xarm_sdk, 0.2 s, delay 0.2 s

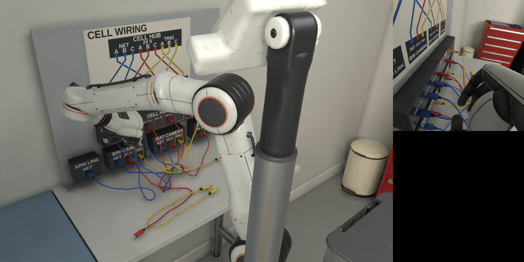R 648 43 197, 44 -9 -89, -13 -99 3, 8, tips 24 45 155, 25 89 156, 9 61 101, -15 58 88, -31 56 79. Base. Camera -288 468 772, 69 -55 -47, -62 -79 1
arm.set_servo_cartesian([648.4, 43.3, 196.9, 177.9, -26.5, -6.5])
arm.set_gripper_position(53)
arm.move_thumb(23.6, 45.2, 154.5)
arm.move_index(24.8, 88.7, 156.4)
arm.move_middle(9.1, 61.3, 100.8)
arm.move_ring(-14.5, 58.1, 87.7)
arm.move_little(-30.8, 56.1, 79.0)
base.move(0.0, 0.0, 0.0)

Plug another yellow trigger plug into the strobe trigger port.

arm.set_servo_cartesian([549.7, 27.4, 200.2, 178.2, -25.9, -33.2])
arm.set_gripper_position(51)
arm.move_thumb(24.3, 45.8, 154.5)
arm.move_index(24.5, 88.6, 156.2)
arm.move_middle(9.1, 61.5, 104.9)
arm.move_ring(-14.4, 57.9, 92.1)
arm.move_little(-29.8, 55.1, 83.0)
